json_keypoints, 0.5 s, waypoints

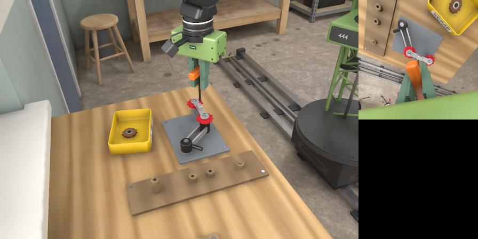R 931 -48 126, 0 0 -100, 28 -96 0, 14. Camera 1354 425 517, -48 -64 -60, -77 64 -7
{"arm": {"points": [930.8, -47.6, 246.4, 926.3, -31.3, 126.4, 935.9, -63.9, 126.4]}}

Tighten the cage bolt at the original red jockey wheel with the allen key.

{"arm": {"points": [935.5, -36.2, 246.4, 926.8, -31.5, 126.4, 944.6, -40.5, 126.4]}}
